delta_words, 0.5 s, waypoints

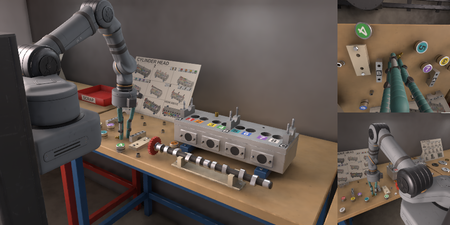R -192 522 1157, -7 100 -1, -99 -7 -10, 20. Base. Camera 1359, 0 34 94, 100 0 0

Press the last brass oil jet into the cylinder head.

R left 1 down 1 cw 1 close 12 B500501500
